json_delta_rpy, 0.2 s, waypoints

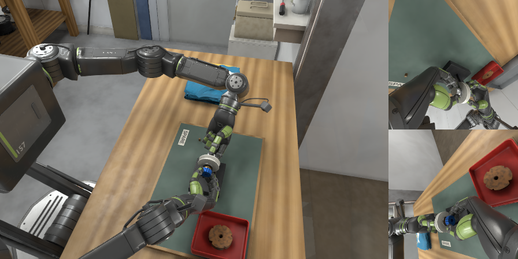R 590 25 93, -12 99 -10, 71 2 -71, 20, tips 15 31 123, 23 67 125, 6 65 124, -10 43 56, -22 42 51. L 595 95 93, -24 -97 0, 0 0 100, 15, tips 15 -32 124, 23 -62 125, 6 -62 124, -10 -43 56, -22 -42 51. Base. Camera 664 -398 742, -16 65 -74, 97 25 1

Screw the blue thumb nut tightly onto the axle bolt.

{"right": {"position": {"x": 0.0, "y": 0.4, "z": -0.2}, "rotation": {"roll": 0.4, "pitch": 5.7, "yaw": -0.5}, "grip": 0.06, "thumb": {"thumb_x": 1.0, "thumb_y": 12.0, "thumb_z": -3.0}, "index": {"index_x": -1.0, "index_y": -5.0, "index_z": -1.0}, "middle": {"middle_x": 0.0, "middle_y": -6.0, "middle_z": -2.0}, "ring": {"ring_x": 0.7, "ring_y": -0.5, "ring_z": 0.3}, "little": {"little_x": 0.2, "little_y": 0.0, "little_z": -0.5}}, "left": {"position": {"x": -0.2, "y": -0.1, "z": 0.4}, "rotation": {"roll": 0.0, "pitch": -11.6, "yaw": 0.0}, "grip": 0.01, "thumb": {"thumb_x": 2.5, "thumb_y": -16.8, "thumb_z": -5.9}, "index": {"index_x": -1.7, "index_y": 8.9, "index_z": -3.3}, "middle": {"middle_x": -0.4, "middle_y": 8.4, "middle_z": -3.3}, "ring": {"ring_x": -0.2, "ring_y": 0.2, "ring_z": -0.1}, "little": {"little_x": 0.5, "little_y": 0.4, "little_z": 0.2}}, "base": {"forward": 0.4, "left": 0.0, "turn_left": 0.0}}
